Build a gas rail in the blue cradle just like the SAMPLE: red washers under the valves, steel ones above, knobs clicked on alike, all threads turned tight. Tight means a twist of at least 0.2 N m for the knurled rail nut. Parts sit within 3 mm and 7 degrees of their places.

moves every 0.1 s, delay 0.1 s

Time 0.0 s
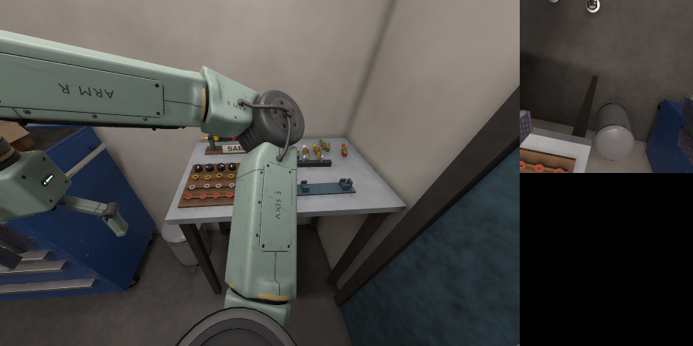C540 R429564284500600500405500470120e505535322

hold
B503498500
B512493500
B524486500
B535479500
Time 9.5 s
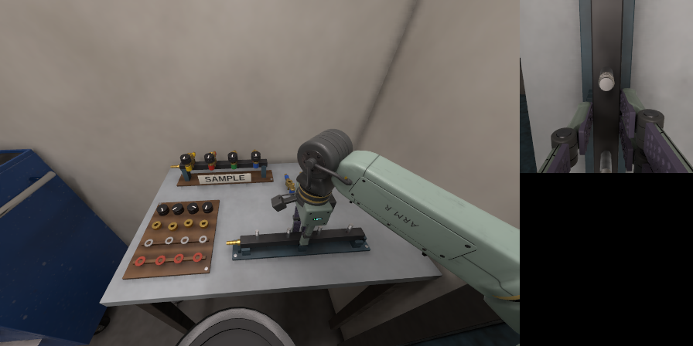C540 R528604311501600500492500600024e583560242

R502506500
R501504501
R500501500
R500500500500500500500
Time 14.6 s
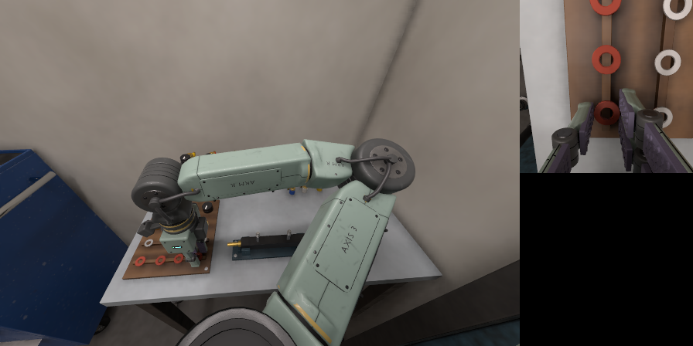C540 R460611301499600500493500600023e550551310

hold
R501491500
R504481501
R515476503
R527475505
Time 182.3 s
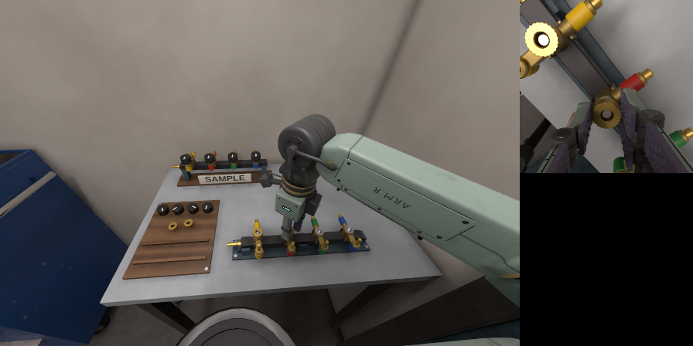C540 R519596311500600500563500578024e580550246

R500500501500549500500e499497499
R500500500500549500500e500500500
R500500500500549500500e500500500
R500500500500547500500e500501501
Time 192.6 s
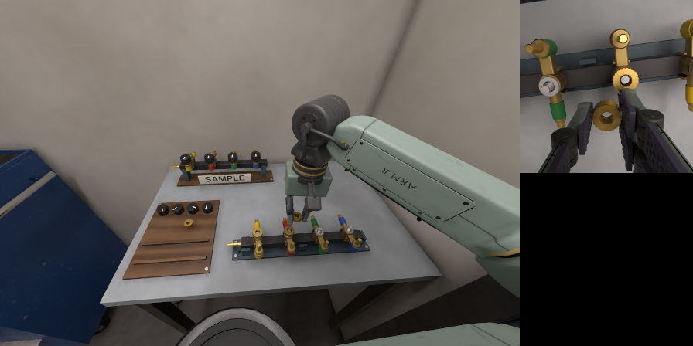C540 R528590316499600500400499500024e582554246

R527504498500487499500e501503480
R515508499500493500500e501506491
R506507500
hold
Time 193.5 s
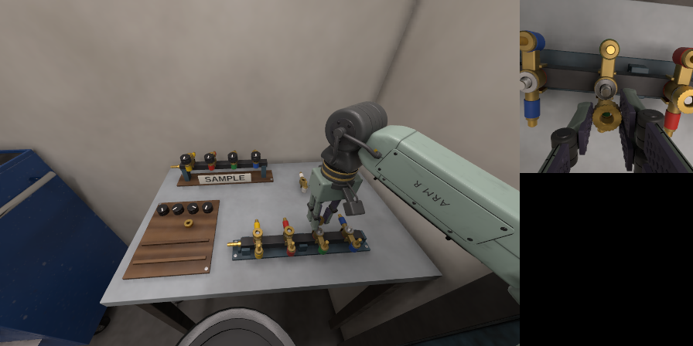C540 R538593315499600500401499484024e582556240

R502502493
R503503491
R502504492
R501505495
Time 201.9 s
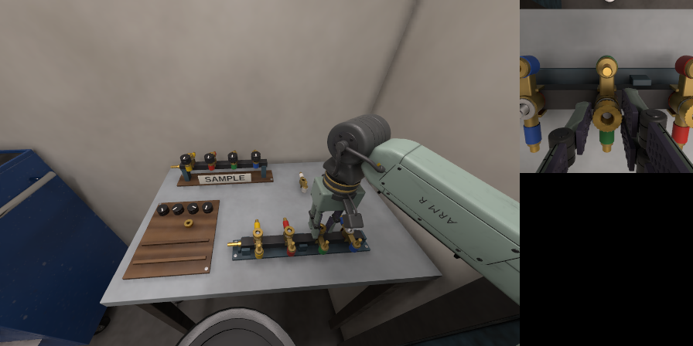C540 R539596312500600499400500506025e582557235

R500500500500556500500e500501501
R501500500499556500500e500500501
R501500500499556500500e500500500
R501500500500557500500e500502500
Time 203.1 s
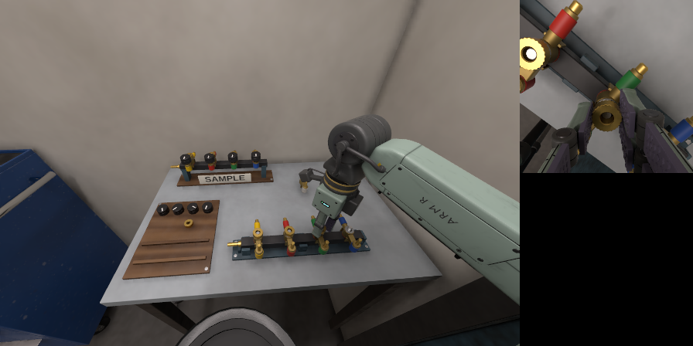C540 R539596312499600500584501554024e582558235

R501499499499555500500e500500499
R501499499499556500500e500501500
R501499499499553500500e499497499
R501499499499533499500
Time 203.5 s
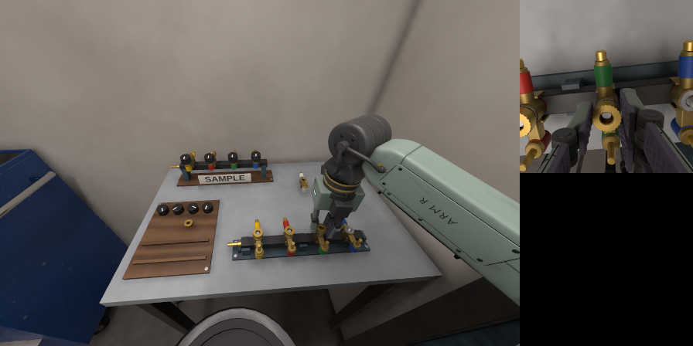C540 R539596312499600500597501476024e582558235

hold
hold
R501499499500500500500
hold
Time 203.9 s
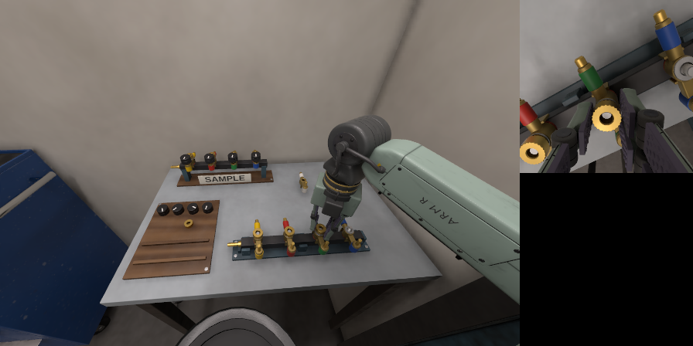C540 R539596312499600500590501457024e582557234

R501499499500496499510
R501499500500476500507e501505505
R500499500500455500500e501503503
R500500500500446500500e500499500
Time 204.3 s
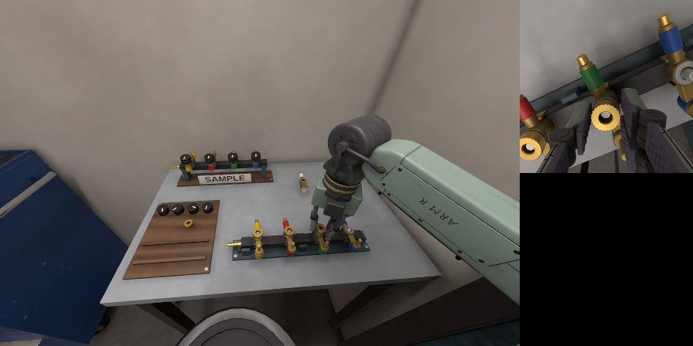C540 R539596312499600500596501471029e582558235

R500500499500443500500e500499500
R500500500500443500500e501501499
R500500500501444500500e499499500
R500500500500445500500e499497499
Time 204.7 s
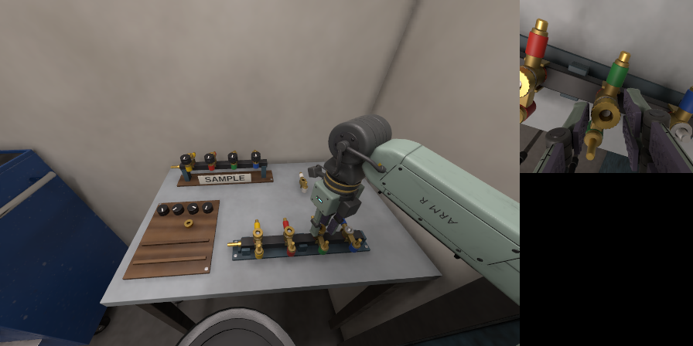C540 R539596312499600500581501558031e582558235

R500500500500443500500e500500501
R500500500500443500500e501501501
R500500500500445501500e500498499
R500500500500444501500e499497499
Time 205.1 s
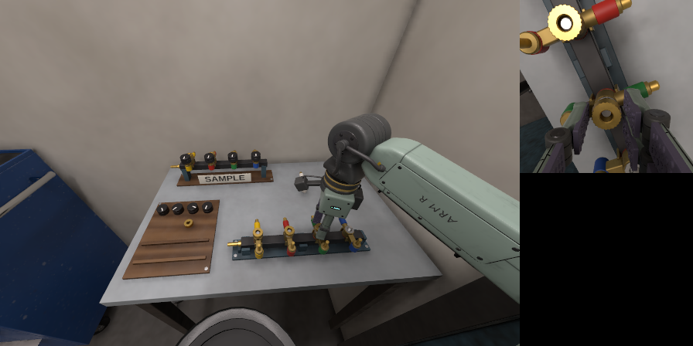C540 R539596312500600499512501599031e582557235

R500500500501444500500e500501500
R500500500501443500500e500501500
R500500500500443500500e499497501
R500500500500444500500e500499500
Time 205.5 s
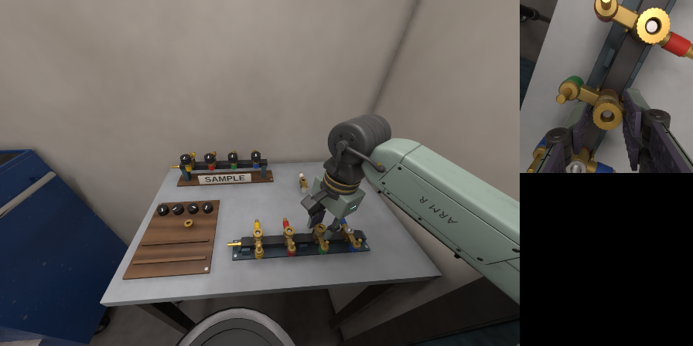C540 R539596312499600499434500575031e582557235

R500500500501444500500e500501500
R500500500501444500500e500501499
R500500500500451500489e499497499
R500500500500490500500e500500500
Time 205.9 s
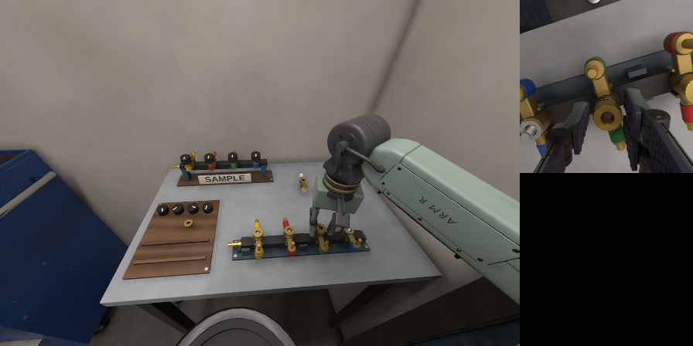C540 R539596312500600500400500503031e582557235

R500500500500532500500e500501501
R500500500499552500500e500500501
R500500500499556500500e500499500
R500500500500556500500e500501500
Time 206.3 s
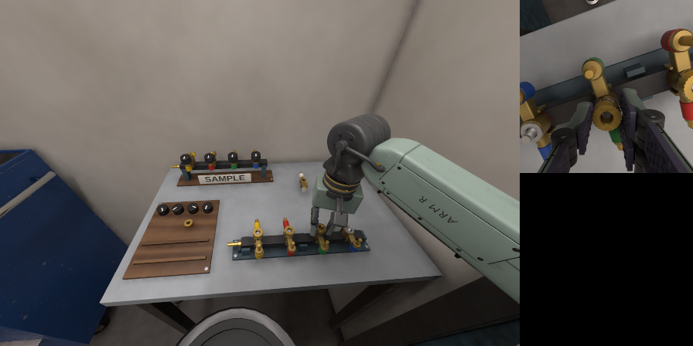C540 R539596312499600499411500545024e582557235

R500500500500557500500e500500499
R501500500499557500500e500500500
R501500500499556499500e501501501
R501500500499557499500e500499500
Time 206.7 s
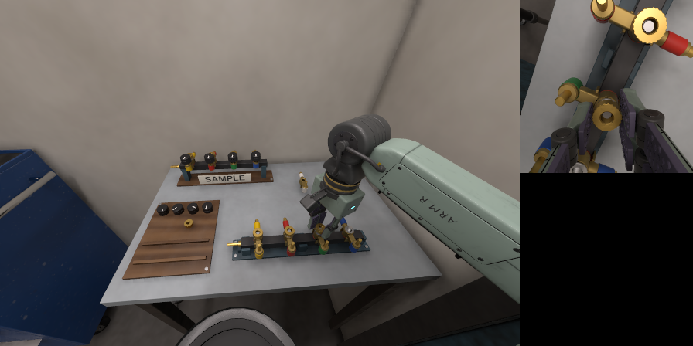C540 R539596312499600499474500597024e582557235

R501500500499556499500e500499500
R501500500500557500500e500502500
R501500500499556500500e500500500
R501500500499557500500e500500500
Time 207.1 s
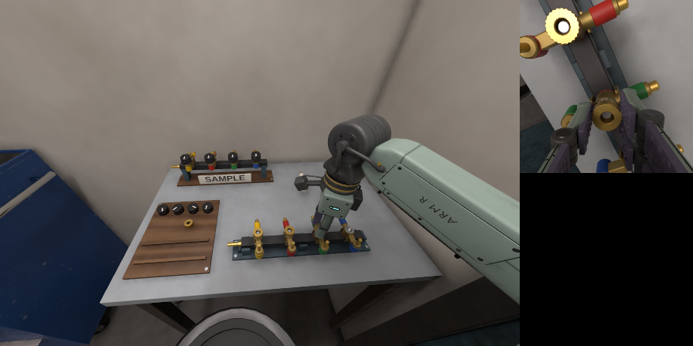C540 R539596312499600500554501584024e582557235

R501499500499557499500e501501500
R501499500499557499500e501502502
R501499499499557499500e500499500
R501499499499556500500e500499498
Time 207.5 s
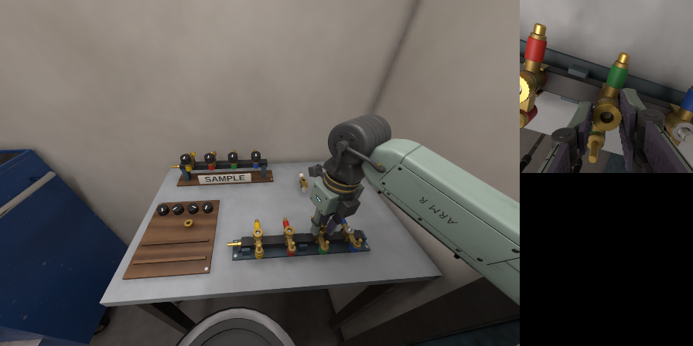C540 R539596312499600500599501517024e582558235

R501499499499549500510e500500500
R501499499500511499507e500500501
R501499500500468499500e500498499
R500500500500448500500e500500501
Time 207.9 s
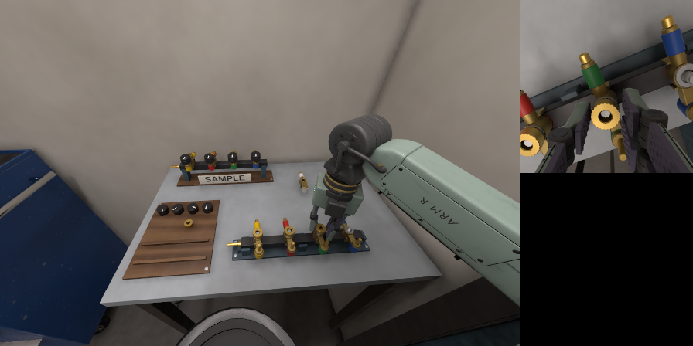C540 R539596312499600500598501479031e582558235

R500501500500444500500e500501501
R500500500500444500500e500499500
R500500500500443500500e499496499
R500500500500443501500e500500500
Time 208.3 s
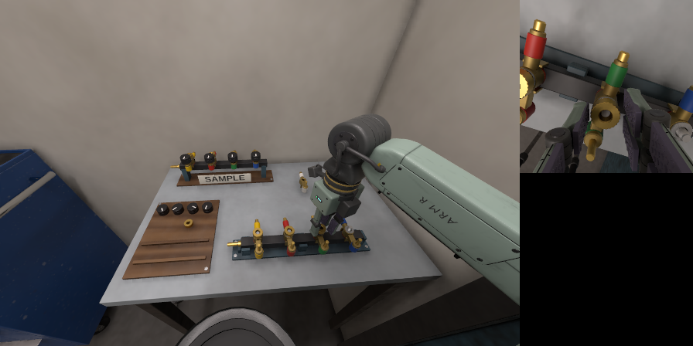C540 R539596312500600499582501557031e582557235

R500500500500443501500e501502500
R500500500501444500500e499498499
R500500500501443500500e499497499
R500500500500445500500e501502501
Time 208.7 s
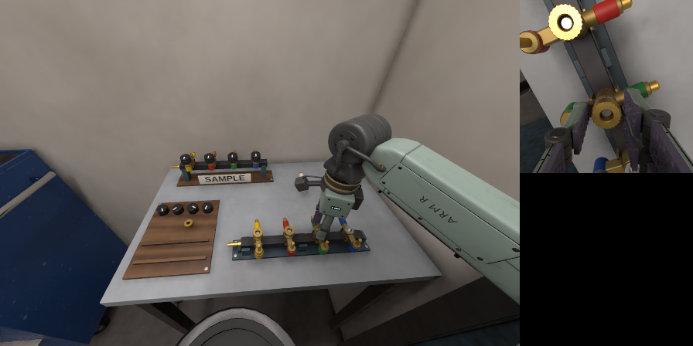C540 R539596312500600500512500599031e582557235

R500500500500443500500e500500501
R500500500500444500500e500499499
R500500500500444500500e500499500
R500500500500445501500e500500500
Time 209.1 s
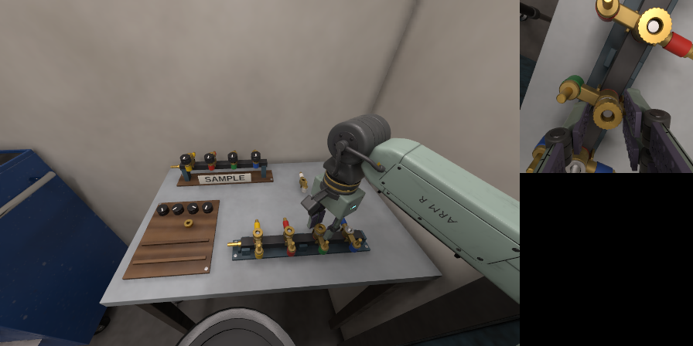C540 R539596312500600499434500575031e582557235

R500500500500443501500e500499499
R500500500501443500500e500501500
R500500500501452500489e500501500
R500500500500489500500e499498500
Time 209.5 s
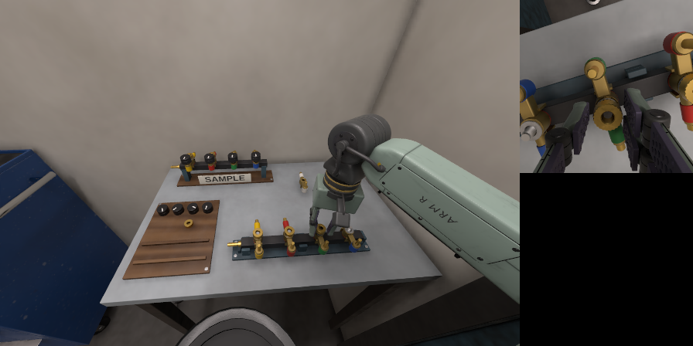C540 R539596312500600500400500503031e582558235

R500500500500532500500e499498500
R500500500500553500500e500501500
R501500500499557500500e500500501
R501500500499557500500e500500500
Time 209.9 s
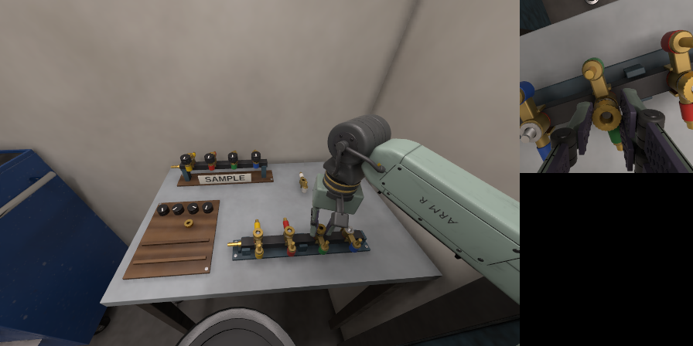C540 R539596312499600500411499545025e582557235

R501500500500557499495e500501501
R501500500500556499500e500500500
R501500500499557499500e500499500
R501500500499558500500e500500500
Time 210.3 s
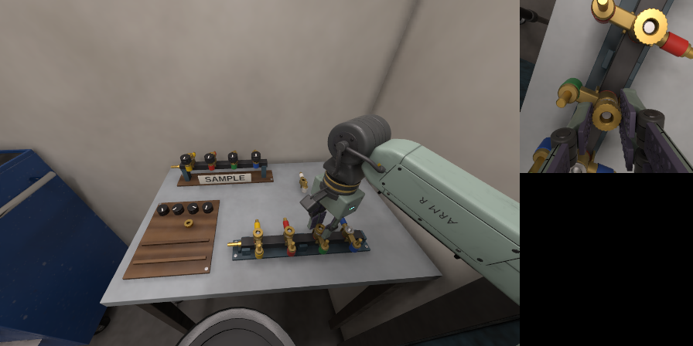C540 R539596312499600500463500593024e582558235

R501500500499558500500e500500500
R501500500499557499500e500499500
R501499500499556499500e500499501
R501499499499557500500e499498500
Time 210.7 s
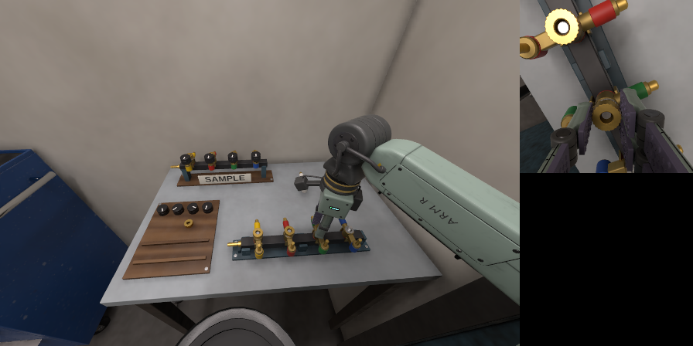C540 R539596312499600500553500585024e582557235

R501499499499557500500e500500500
R501499499499557500500e500501502
R501499499499556500500e500500500
R501499499499558500500e500499500
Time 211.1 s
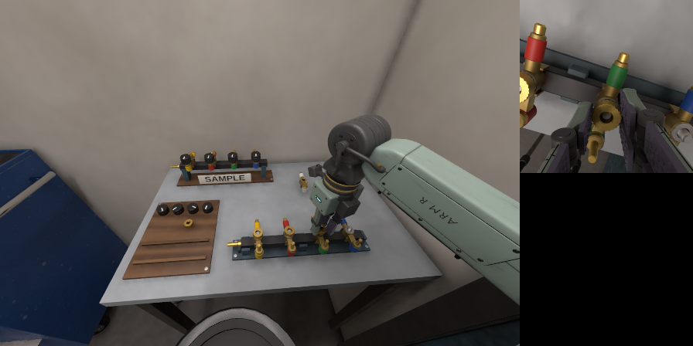C540 R539596312499600500599501516024e582558235

R501499499499552500500e501503502
R501499499499534500500
hold
hold
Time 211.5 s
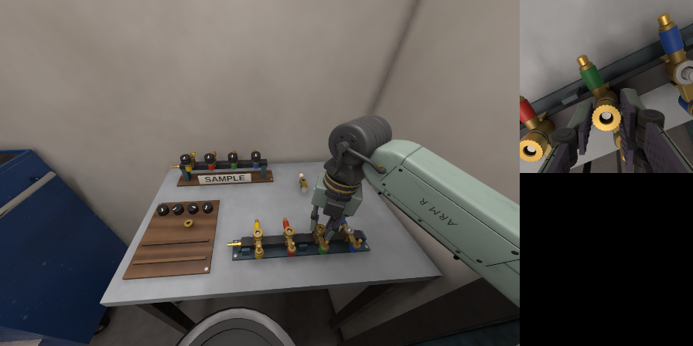C540 R539596312499600500591501458024e582558235

hold
R500499499500477499510e499497500
R500499499500454499507e500499501
R500500500500444500500e500500501
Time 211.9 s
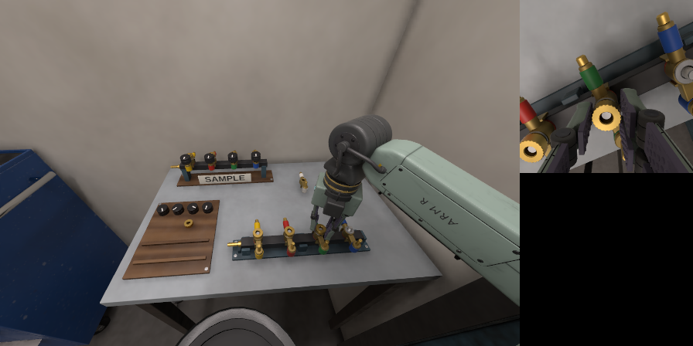C540 R539596312499600500598501478029e582558235

R500500501500443501500e500499500
R500500500500443500500e499497500
R500500500501443500500e500500500
R500500500500445500500e501501500
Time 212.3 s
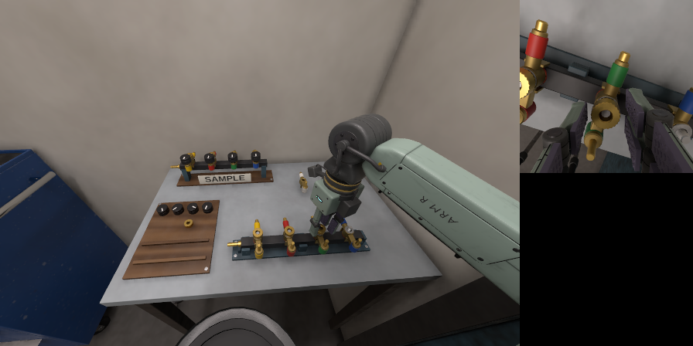C540 R539596312499600500581501558034e582558235

R500500500500444500500e500499500
R500500500500445500500e500498498
R500500500500444500500e501501500
R500500500500444500500e500499500
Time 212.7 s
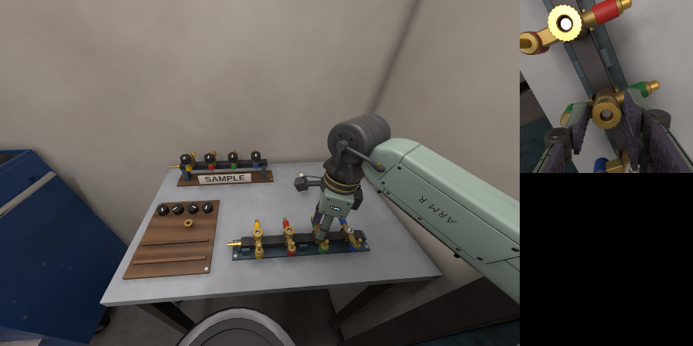C540 R539596312500600499512501599031e582557235

R500500500500444501500e499498499
R500500500500444501500e500500499
R500500500501444500500e500501500
R500500500501443500500e500499499
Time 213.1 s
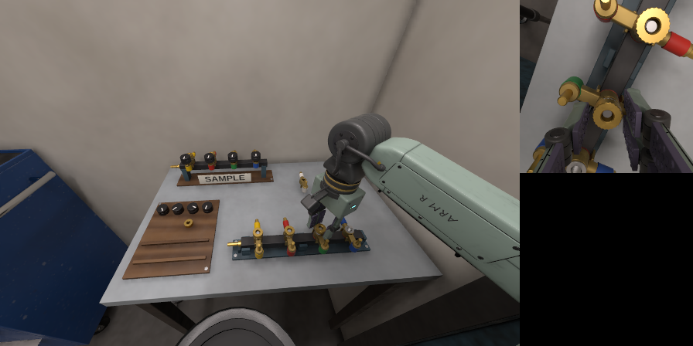C540 R539596312499600499435500576031e582557235

R500500500500443500500e500499501
R500500500500444500500e500500501
R500500500500451500489e501503501
R500500500500491500500e501502500
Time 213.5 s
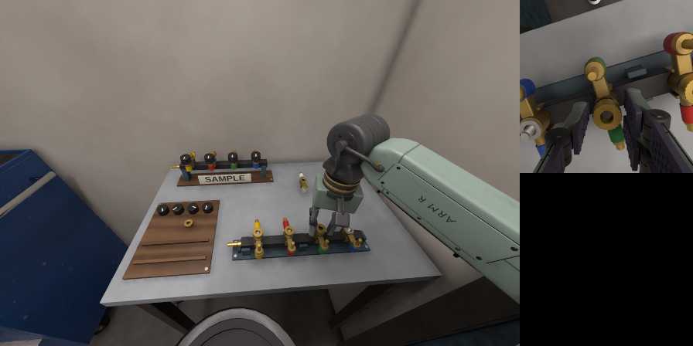C540 R539596312500600499400500503031e582557236

R500500500500531500500e499497499
R501500500500552500500e499497498
R500500500500556500500e500501500
R500500500500557500495e499499500
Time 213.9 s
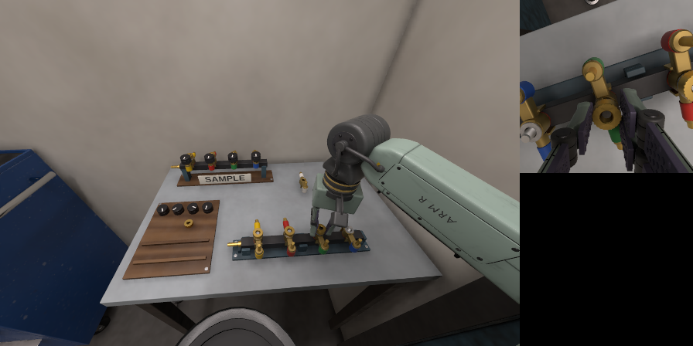C540 R539596312499600500411500545024e582557235

R501500500499557500500e500500500
R501500500499557500500e500501501
R501500500499556499500e500499500
R501500500499556499500e500499500
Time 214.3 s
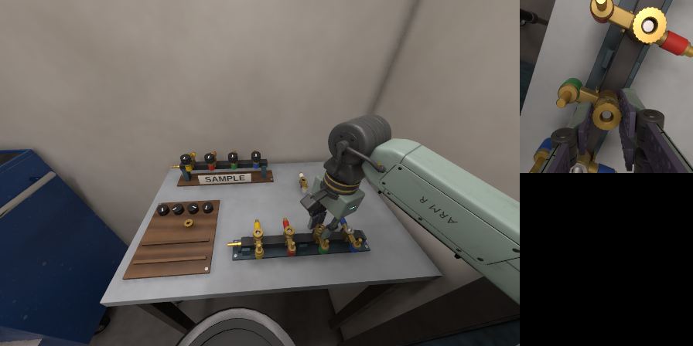C540 R539596312499600500474500596024e582557235

R501500500499556499500e501501501
R501500500499556500500e500500500
R501500500499557500500e500500500
R501499500499558500500e500501501
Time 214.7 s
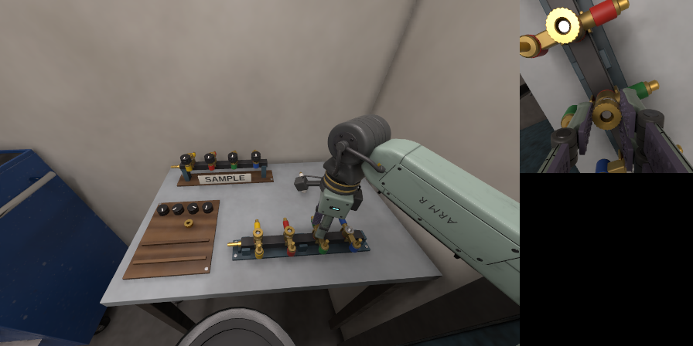C540 R539596312499600500544501590024e582557235

R501499500499556499500e501500499
R501499500499556499500e500498500
R501499499499557500500e500500500
R501499499499556500500e500500500
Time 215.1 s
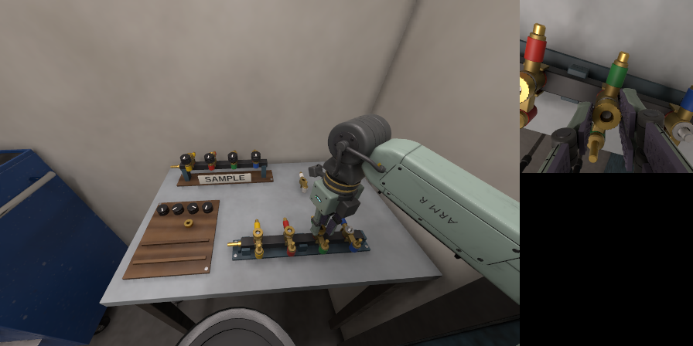C540 R539596312499600500599501517024e582558235

R501499499499549499510e500499500
R501499499500509499507e500501501
R500499500500469500500e500500502
R500500501500448500500e500499501
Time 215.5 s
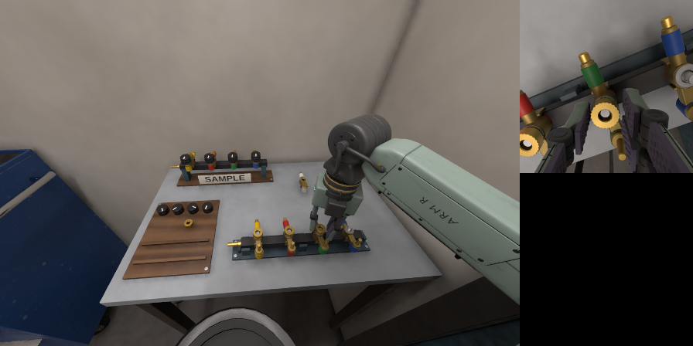C540 R539596312500600500596500472032e582558235

R500501500500444500500e499497499
R500501500500444500500e500500501
R500500500500443501500e501502501
R500500500500443501500e500499499
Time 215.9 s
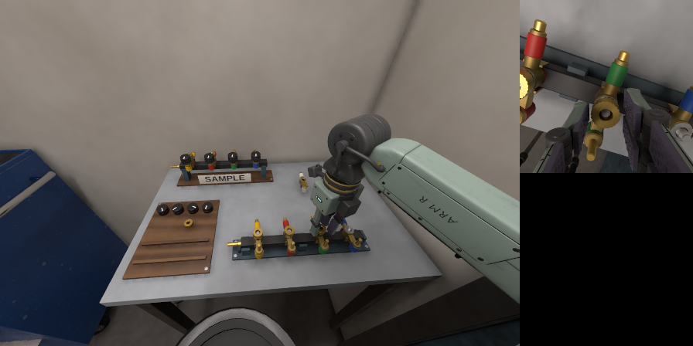C540 R539596312499600499581501558031e582558236

R500500500501445500500e499498498
R500500500501445500500e500501500
R500500500500444500500e501501500
R500500500500444500500e500498499
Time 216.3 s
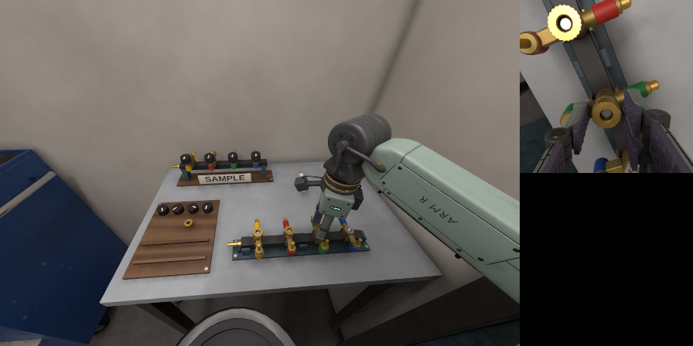C540 R539596312499600500512501599031e582557235

R500500500500443500500e500499500
R500500500500444500500e500499500
R500500500500444500500e500499500
R500500500500443501500e500500500
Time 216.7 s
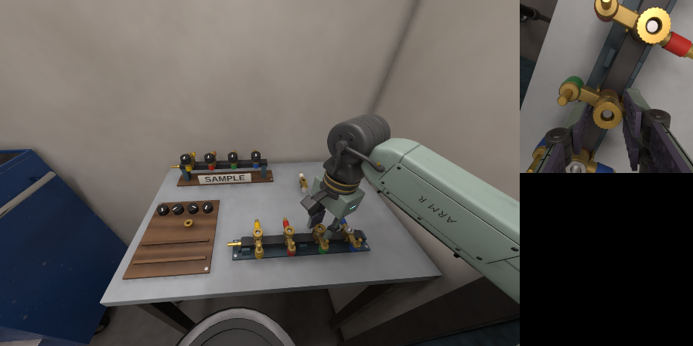C540 R539596312500600499434500575031e582557235

R500500500500444501500e500500500
R500500500501443500500e500500499
R500500500501447500500e500500499
R500500500500468500500
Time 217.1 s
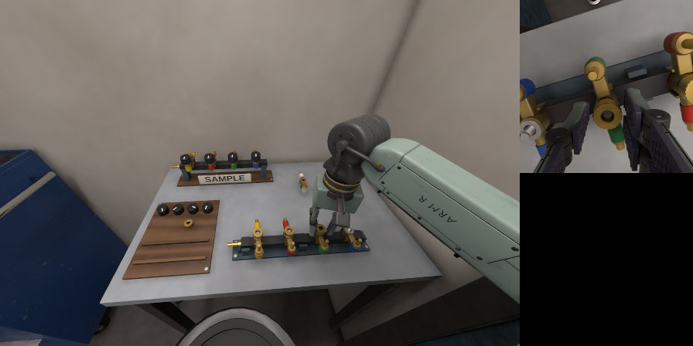C540 R539596312500600500400500503031e582557235

R500500500500487500500
hold
hold
hold
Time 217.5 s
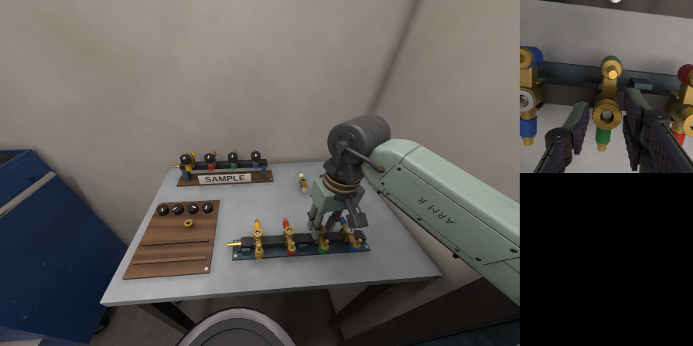C540 R539596312500600500402500483031e582558236

hold
R500500500500523500489e499497498
R500500500500547500500e499498499
R500500500499556500500e499496499
R500500500499556500500e500499501
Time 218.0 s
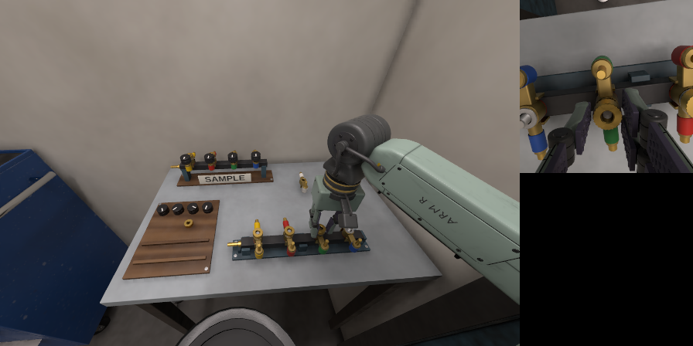C540 R539596312500600500403500526025e582557235

R501500500500557500500e500502501
R501499500500556499495e500500499
R501499500499555499500e500499500
R501499500499556500500e500500501
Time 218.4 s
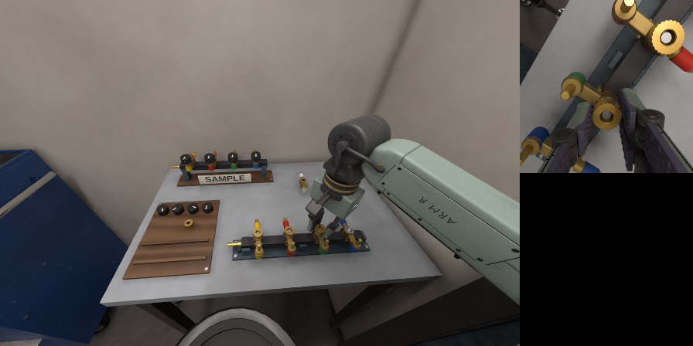C540 R539596312499600499445500584024e582557235

R501499500500558500500e499499500
R501499500500556499500e499498500
R501499500499557499500e500500502
R501499500499556499500e500499501
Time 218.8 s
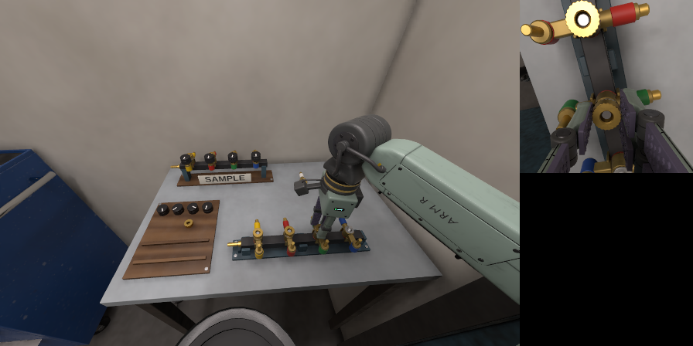C540 R539596312499600500535501594024e582557235

R501499499499557500500e500500500
R501499499499557500500e500501500
R501499499499556500500e500500500
R501499499499557499500e500499500
